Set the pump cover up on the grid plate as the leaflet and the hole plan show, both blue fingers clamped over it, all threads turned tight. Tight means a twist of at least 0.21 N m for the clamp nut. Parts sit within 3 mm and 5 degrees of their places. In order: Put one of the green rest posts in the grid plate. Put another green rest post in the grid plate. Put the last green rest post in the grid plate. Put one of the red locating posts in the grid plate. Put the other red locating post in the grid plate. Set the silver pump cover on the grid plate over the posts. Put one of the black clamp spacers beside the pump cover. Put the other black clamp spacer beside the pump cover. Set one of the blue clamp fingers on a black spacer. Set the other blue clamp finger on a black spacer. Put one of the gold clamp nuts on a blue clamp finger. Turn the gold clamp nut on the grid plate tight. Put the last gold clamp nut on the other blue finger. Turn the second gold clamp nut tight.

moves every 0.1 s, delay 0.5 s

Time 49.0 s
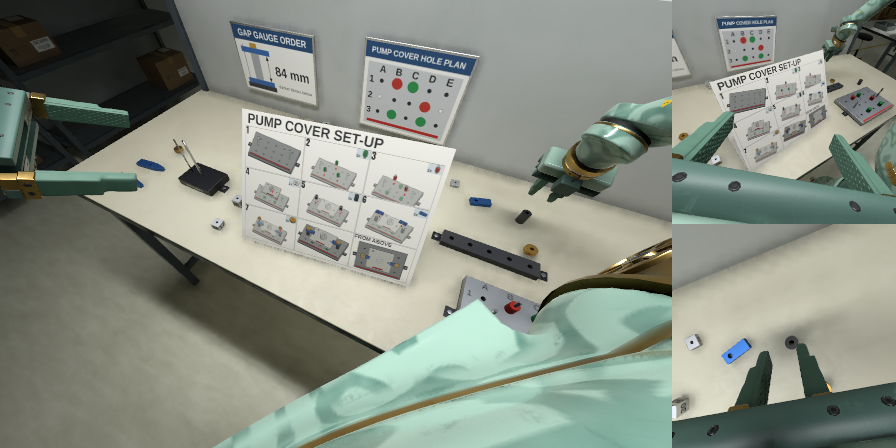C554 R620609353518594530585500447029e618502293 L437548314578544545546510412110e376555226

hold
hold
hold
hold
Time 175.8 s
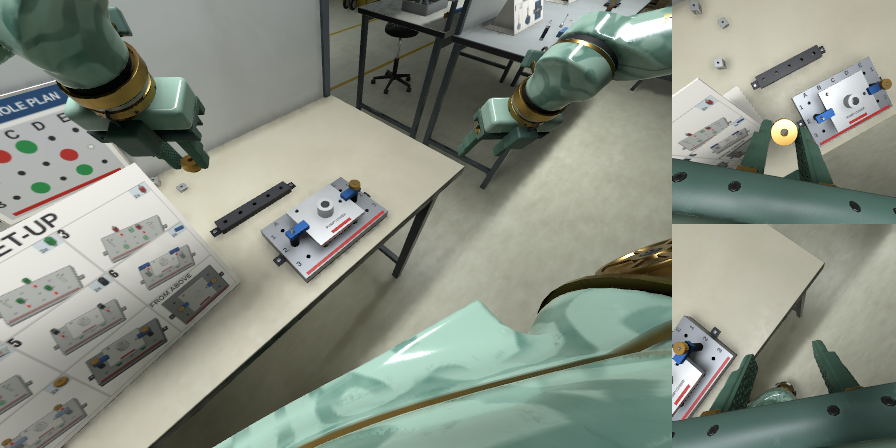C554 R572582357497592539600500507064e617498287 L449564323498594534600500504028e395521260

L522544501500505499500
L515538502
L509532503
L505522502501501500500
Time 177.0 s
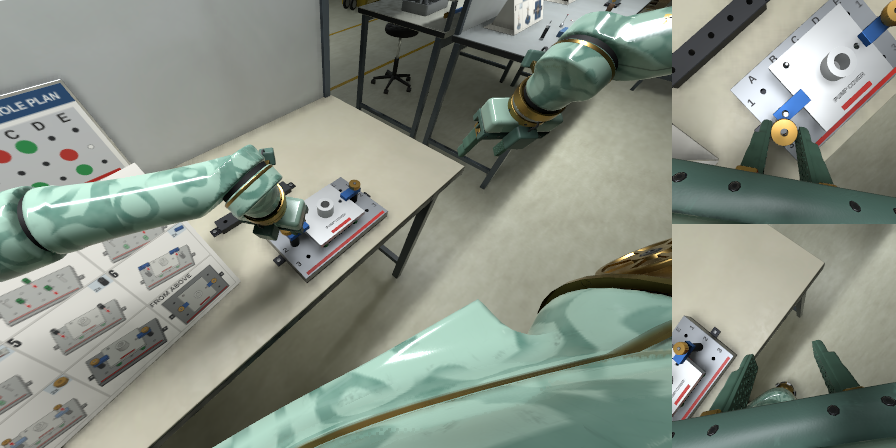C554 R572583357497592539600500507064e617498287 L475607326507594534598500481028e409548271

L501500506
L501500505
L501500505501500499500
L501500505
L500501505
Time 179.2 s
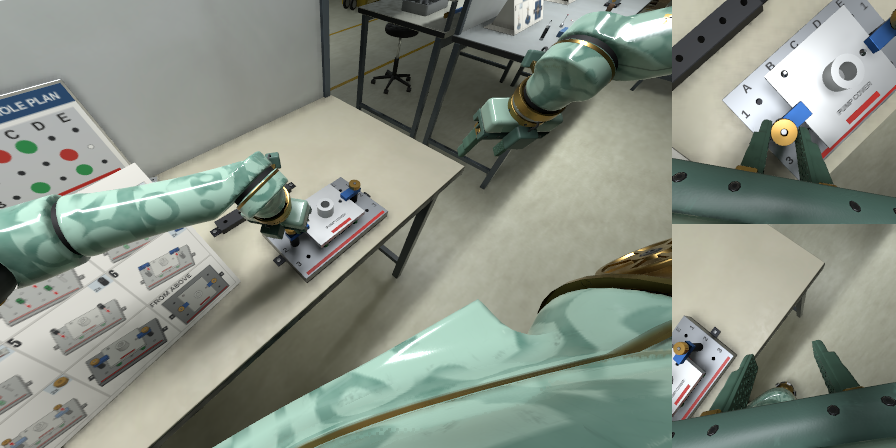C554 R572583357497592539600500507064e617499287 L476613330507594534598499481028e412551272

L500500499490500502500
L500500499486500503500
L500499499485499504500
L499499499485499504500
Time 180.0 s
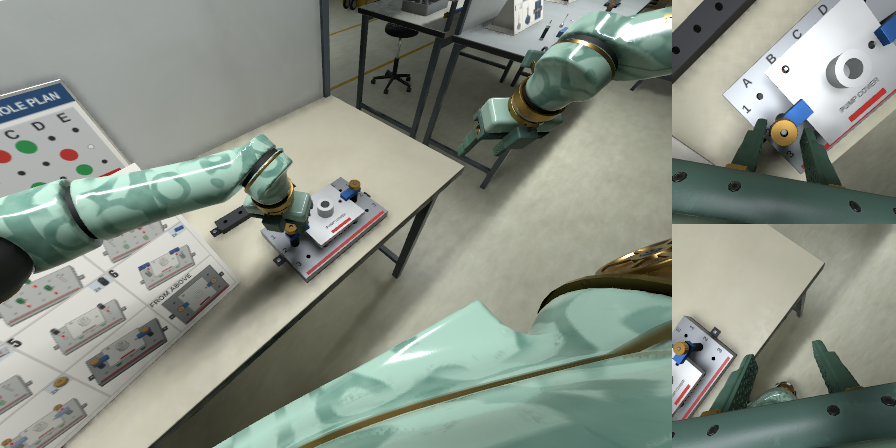C554 R572583357497592539600500507064e617498287 L476613330504598519598499481039e416549274

L499500499501452500500e500512498
L500500500501451500500
L500500500501451500500
L501500499501452500500
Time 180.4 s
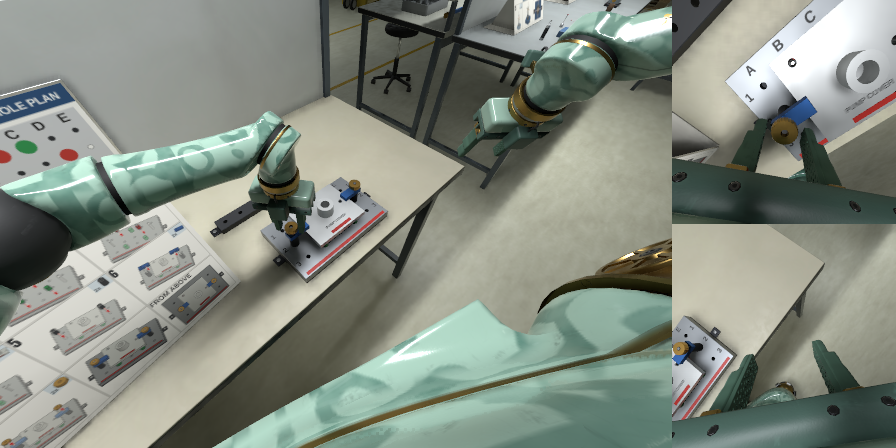C554 R572583357497592539600500507064e617498287 L476613330500600500600500494039e426546278

L500500499501452500500
L500499500501452500500
L500500499500451499500
L501500499500452499500
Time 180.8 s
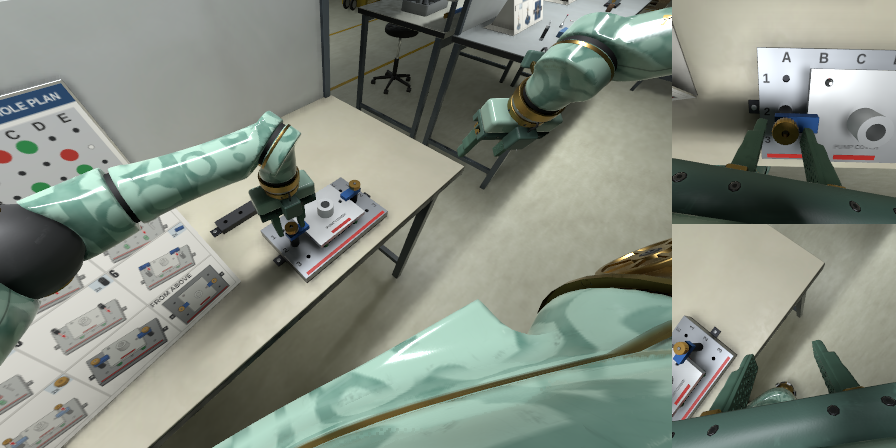C554 R572583357497592539600500507064e617499287 L476613330500600500579500561039e426551278

L500500500501452500500e501502500
L500499500501452500500
L500499499501451500500e501502500
L500500499500462500500
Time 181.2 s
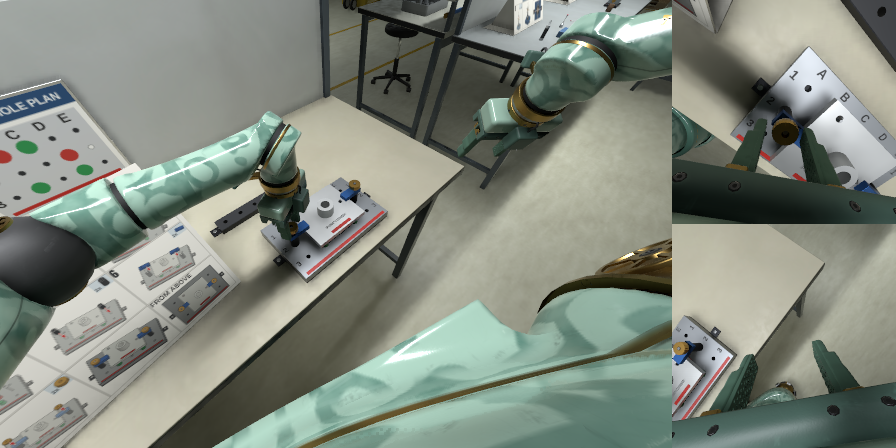C554 R572583357497592539600500507064e617499287 L476613330500600500519500598039e427554277

L500500499500482500500
hold
L500499500500500500500
L500499500500500500461
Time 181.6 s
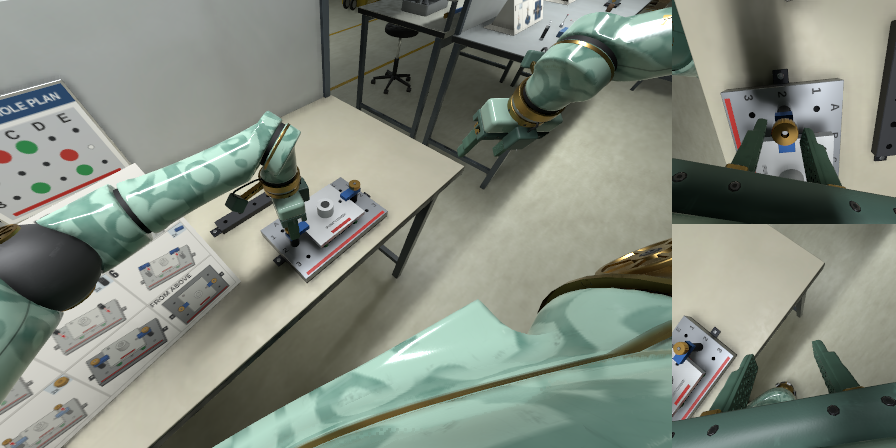C554 R572583357497592539600500507064e617499287 L476613330500600500449500586039e427556277

hold
hold
hold
L501500498500513500500
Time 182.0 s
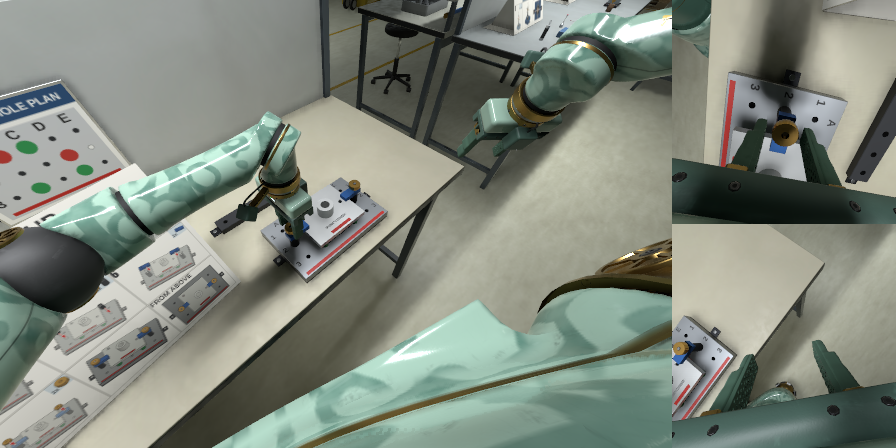C554 R572583357497592539600500507064e617499287 L476613330500600500429500570039e427557276

L501500499499535500500
L501500499499550500500
L500500499499555500500
L500500498499555500500
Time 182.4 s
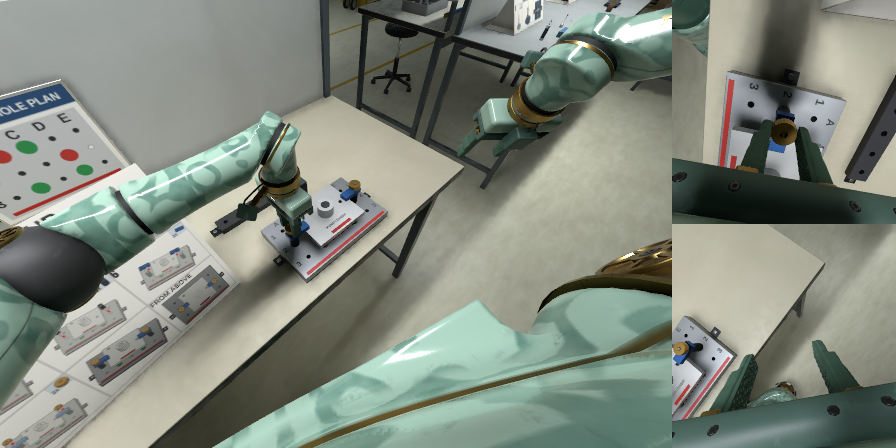C554 R572583357497592539600500507064e617499287 L476613330500600500429500570028e427557276

L500500498499556501500
L500499498499556501500
L500499498499556501500
L500499498499556501500
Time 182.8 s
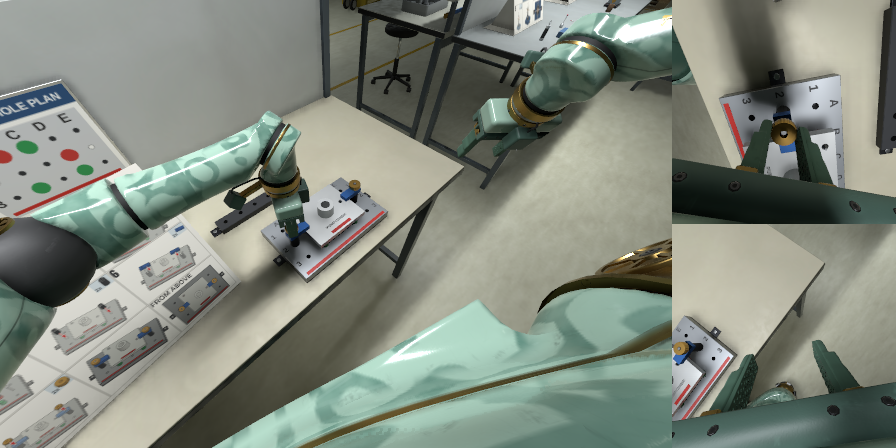C554 R572583357497592539600500507064e617499288 L476613330500600501475500597028e427554277

L500499498498556501500
L499499498498556501500e501493501
L499499499499556501500
L499499499499555501500
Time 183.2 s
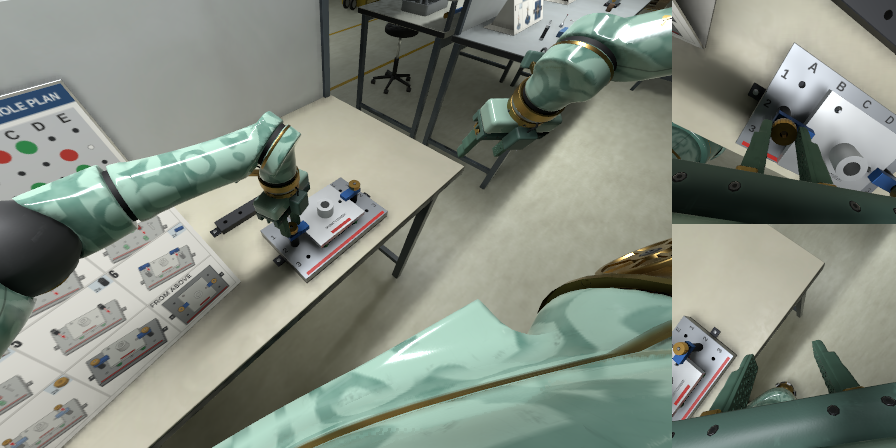C554 R572583357497592539600500507064e617499287 L476613330500600501545499589028e426549278

L499499499499556501500
L499499499499555501500
L499499499499555501500
L499498499499556501500
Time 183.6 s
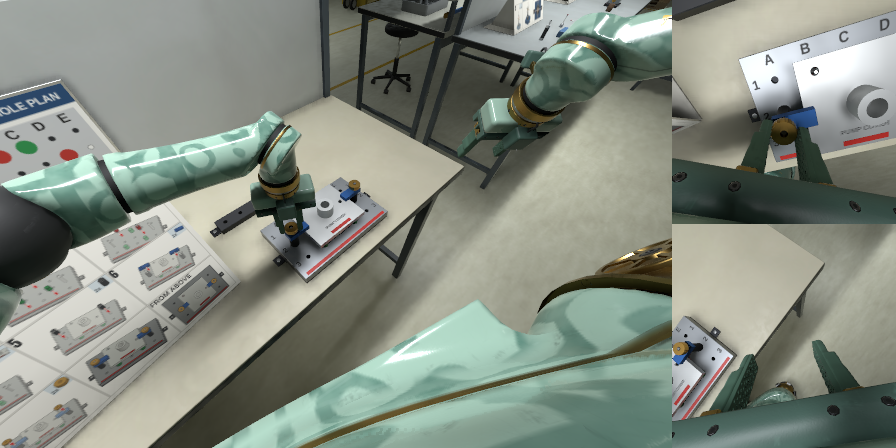C554 R572583357497592539600500507064e617499287 L476613330500600500599500517028e426546278

L499498499499555501500
L499498499499555501500
L499498499500556501500
L499498499499556501500
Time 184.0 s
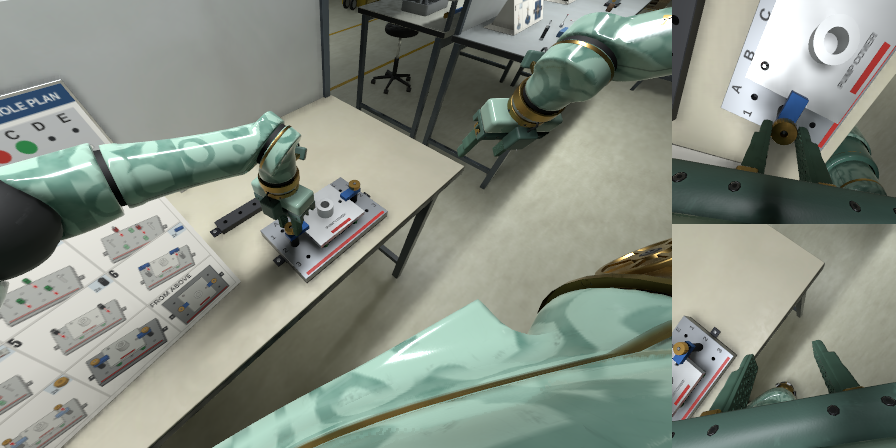C554 R572583357497592539600500507064e617499287 L476614330501600500585500447028e427542279

L499498499499556501500
L498498499499555501500
L498498499499555501500
L498498499499555501500e500498500
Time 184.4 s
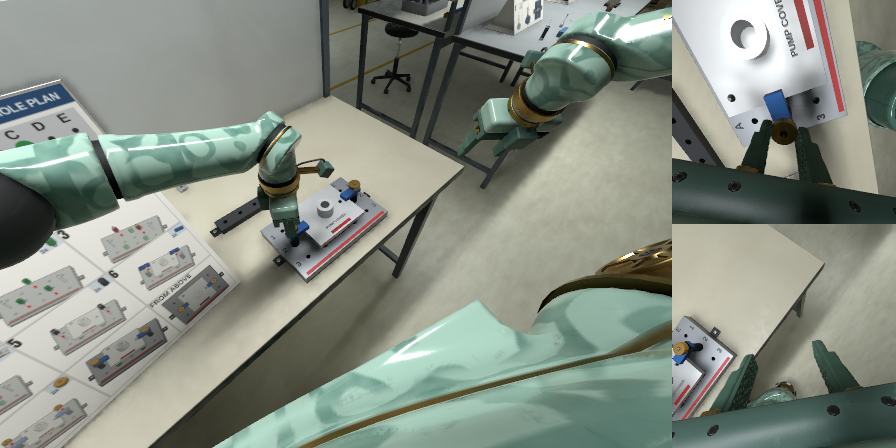C554 R572583357497592539600500507064e617499287 L476614330500600500509500400028e428539279

L498498499499556501500
L498498499499543501500
L498498499499521501500
hold
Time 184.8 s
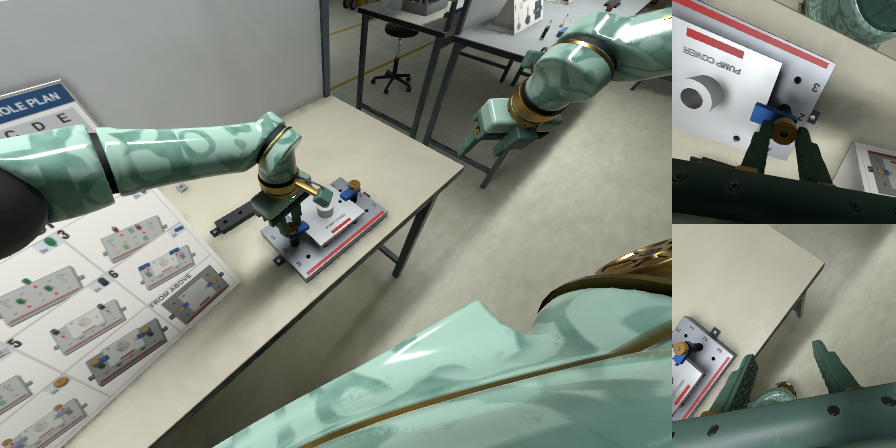C554 R572583357497592539600500507064e617499287 L476614330500600500432501426028e428536280

hold
hold
L500499499500500500500
hold
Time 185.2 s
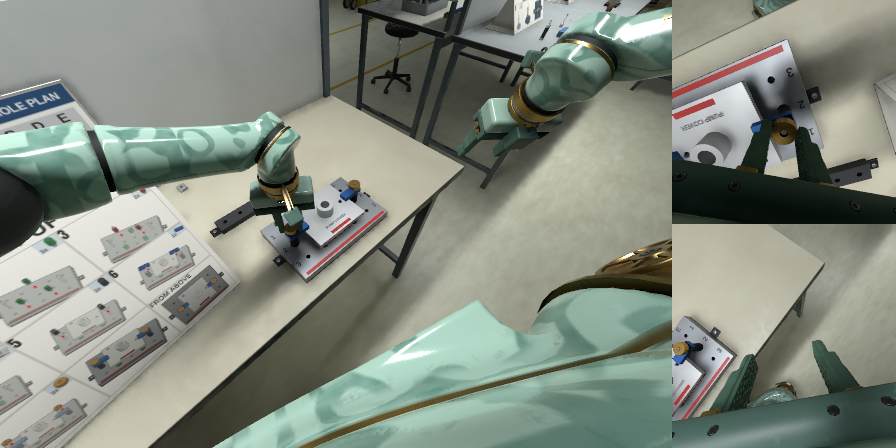C554 R572583357497592539600500507064e617499287 L476614330501600500401501487028e428535280

hold
hold
L500499499500500500500
hold
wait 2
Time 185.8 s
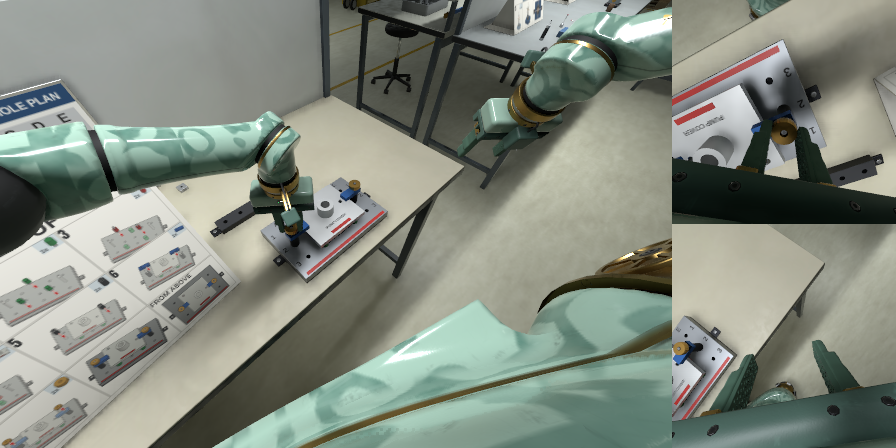C554 R572583357497592539600500507064e617499287 L476614330501600500401501489028e429535280

L499499499500476501511
L498498499500454501500
L498498499501446500500
L499499500501446500500
L500500500501446499500
L501500499501446499500
L500500499501445500500
L500499499501445500500
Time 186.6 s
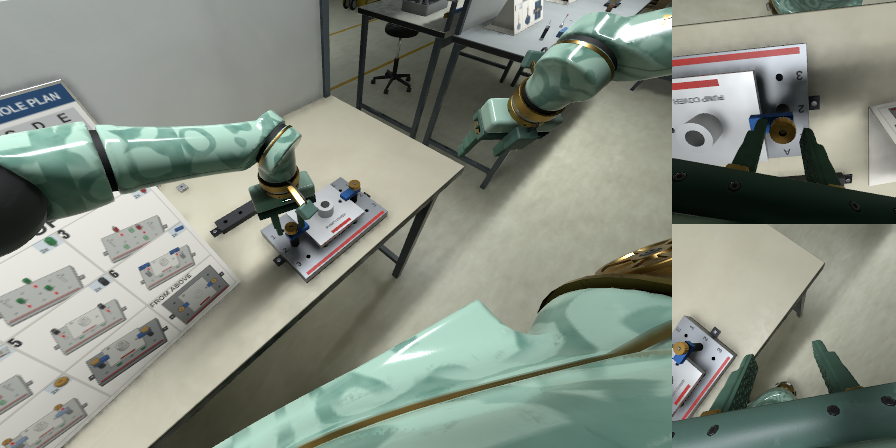C554 R572583357497592539600500507064e617499287 L476613330500600500415500448039e429535280

L500499500501446499500e497508499
L500500500501446499500
L500500499501445500500
L500500499501446500500
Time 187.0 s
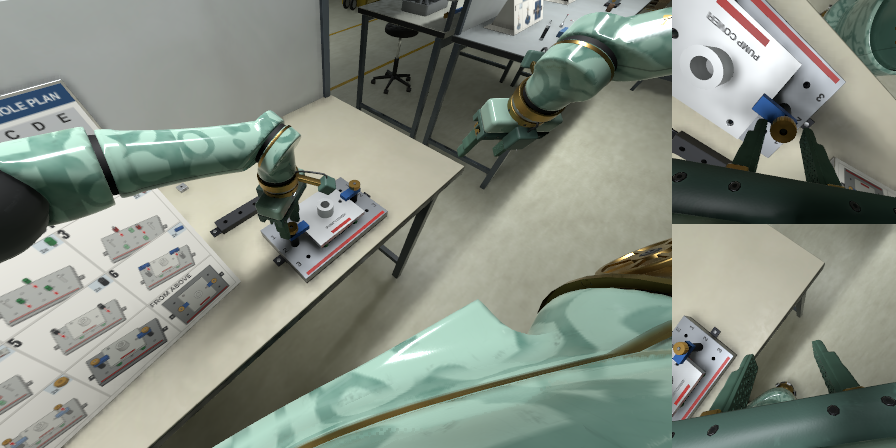C554 R572583357497592539600500507064e617499287 L476613330500600500479500402039e428537280

L501500499501446500500
L500500499501446500500
L500499500501446500500
L500500500501446499500e498511499
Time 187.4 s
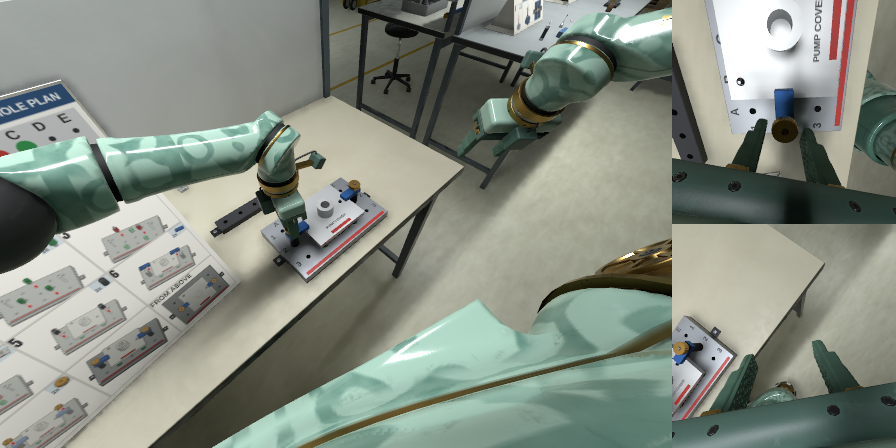C554 R572583357497592539600500507064e617499288 L476613330500600500557500418039e427540279

L500500499501446499500
L500500499501446500500
L500500499501446500500
L501500499500446500500
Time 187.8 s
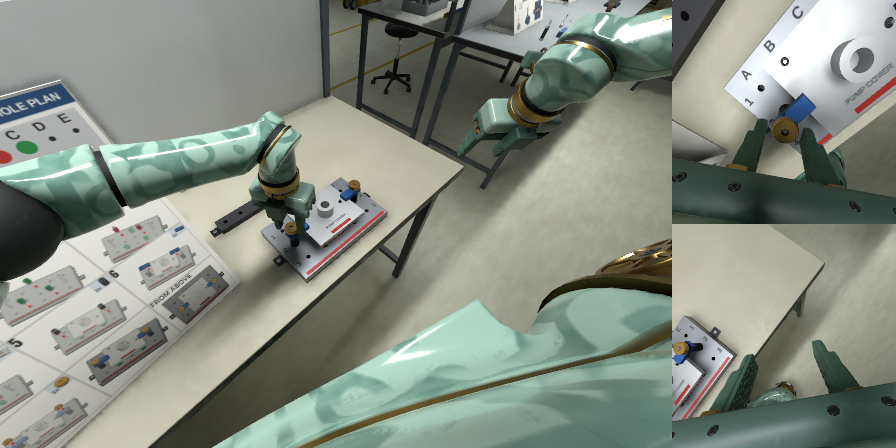C554 R572583357497592539600500507064e617499288 L476613330500600500599500484039e427542279

L501500499500446500500
L501499500501445500500
L500500499501446500500e500514497
L500500499501446500500
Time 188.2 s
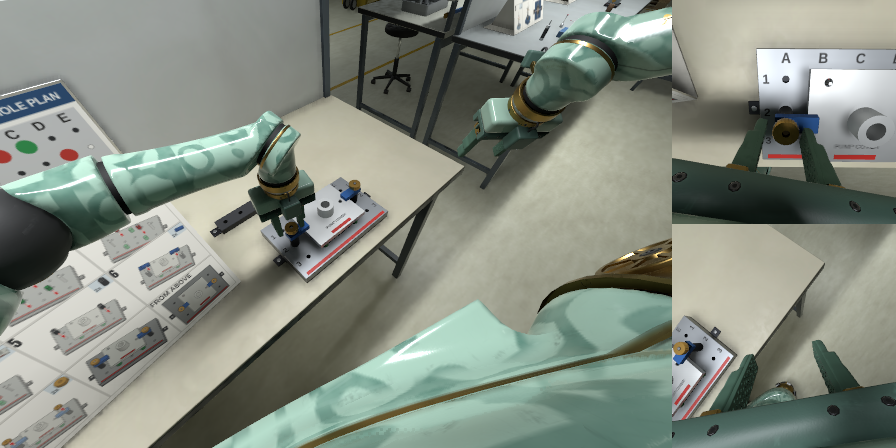C554 R572583357497592539600500507064e617499287 L476613330500600500580500561039e426546278

L500500499501446500500
L500500500501449500461
L500500500500468500500
L500500499500492500500
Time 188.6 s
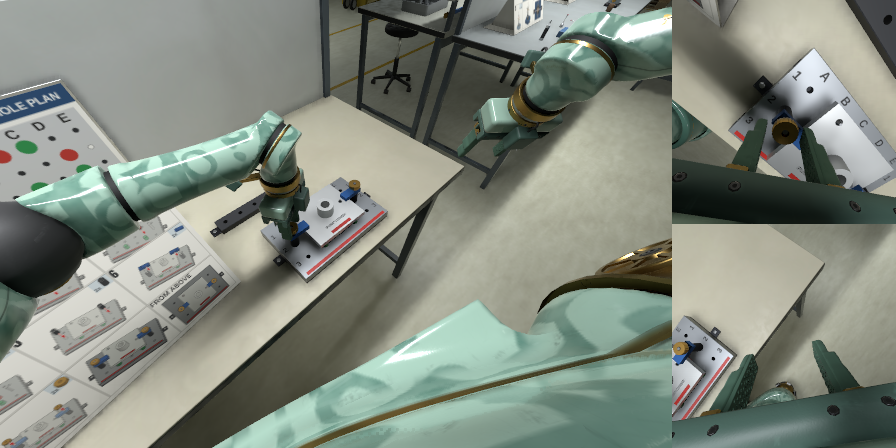C554 R572583357497592539600500507064e617499287 L476613330500600500511500599039e426550278

L501500498500522500500
L500500499499544500500
L500500499499554500500
L500500498499557500500
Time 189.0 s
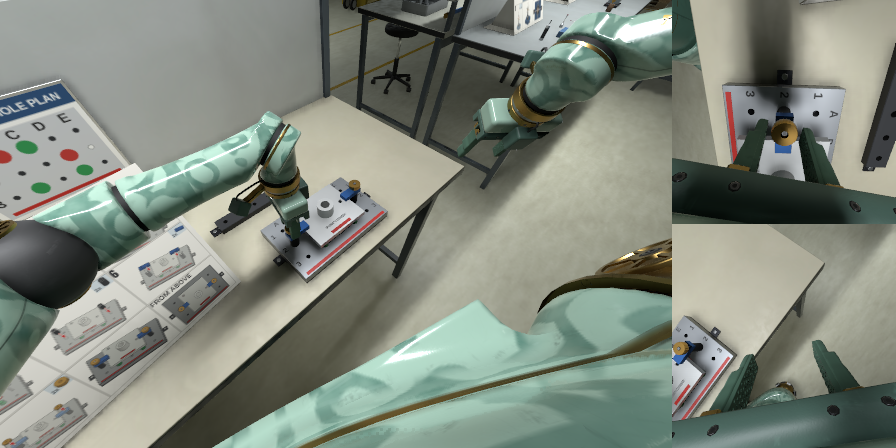C554 R572583357497592539600500507064e617499287 L475613330500600500440500580028e427555277

L500500498499557501500
L500500498499557501500
L500500498498557501500
L500500498498556501500
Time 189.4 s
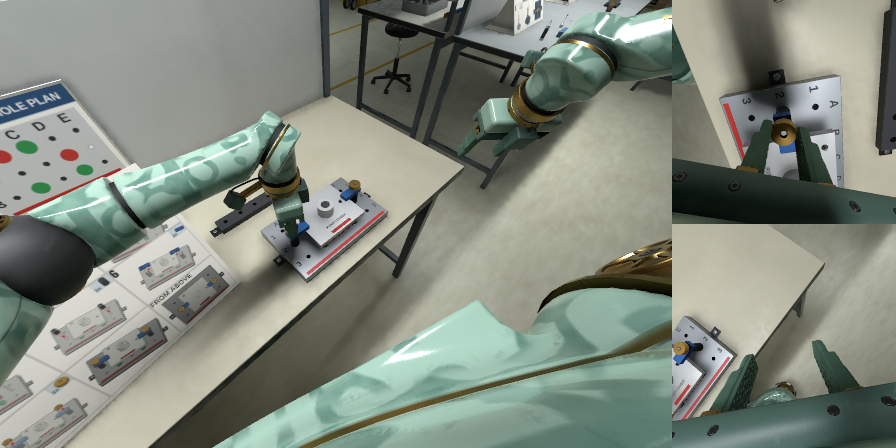C554 R572583357497592539600500507064e617499287 L476613330500600500464500593028e427554277

L500500498498556501500
L499500498499556501500
L499500498499556501500e501494501
L499500498499556502500
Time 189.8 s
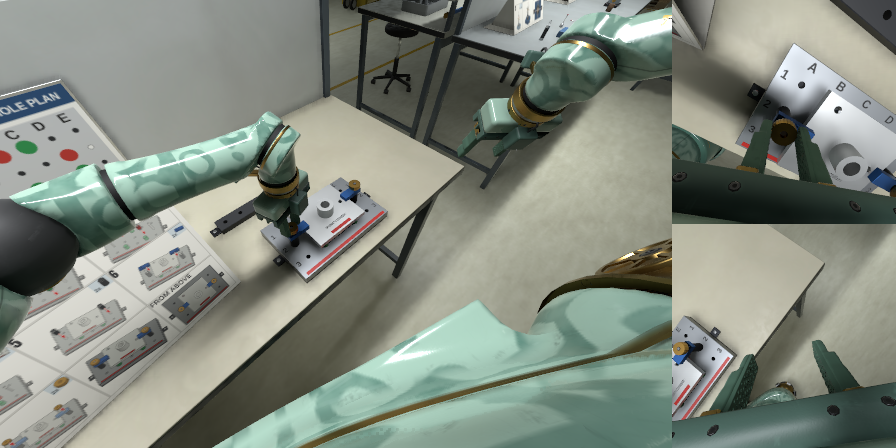C554 R572583357497592539600500507064e617499287 L476613330500600501545499589028e426549278

L499499498499557502500
L498499498499557502500
L498499498499556501500
L498499498499556501500
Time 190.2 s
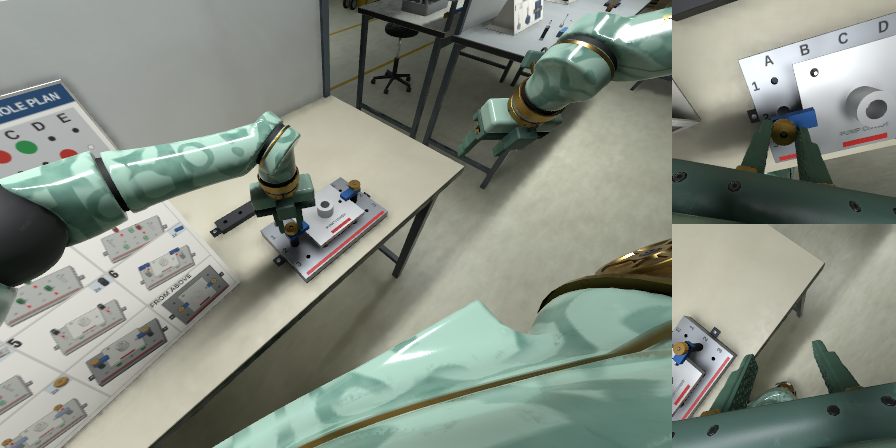C554 R572583357497592539600500507064e617499287 L476614330501600501598499517028e426545278

L497499498499556502500
L497499498499556502500
L497499499499556502500
L497499499499557501500
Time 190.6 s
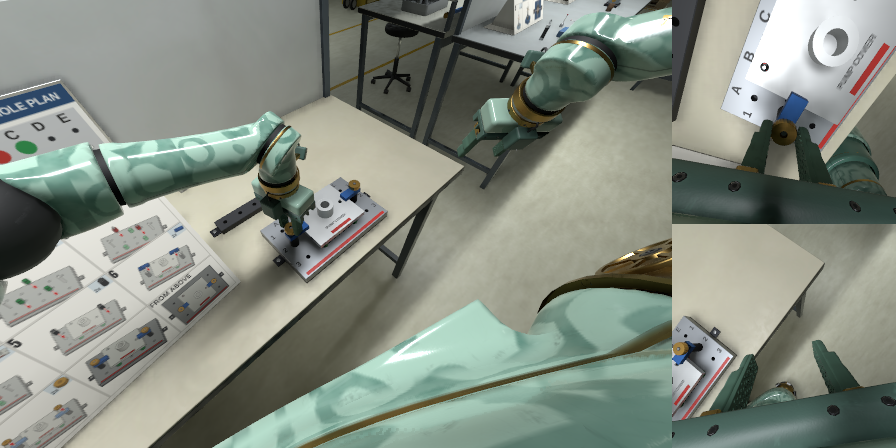C554 R572583357497592539600500507064e617499287 L476614330501600500579500439028e427542279

L497499499499556501500
L497499499499556502500
L497499500499556502500
L497499500499556502500
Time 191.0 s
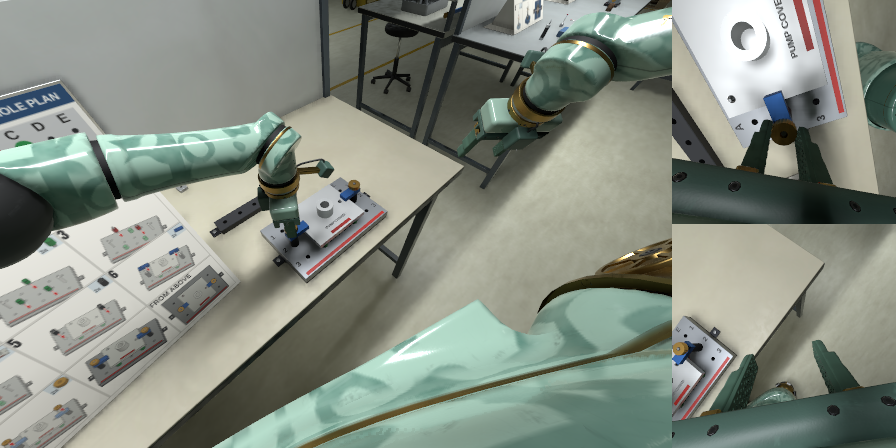C554 R572583357497592539600500507064e617499287 L476614330501600501509500400028e427539279

L497499500499556502500e501498500
L497498500499553502500
L497498500499534501500
hold
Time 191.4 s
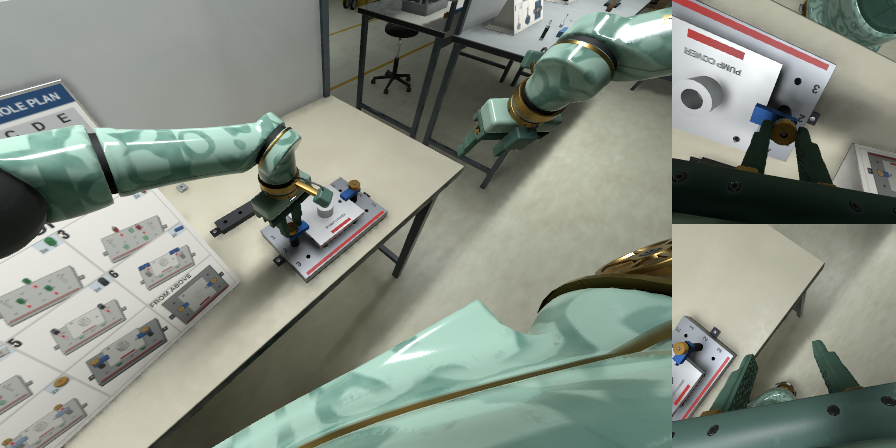C554 R572583357497592539600500507064e617499287 L476614330501600501433501426028e428536280

hold
hold
L500500499500500500500
hold
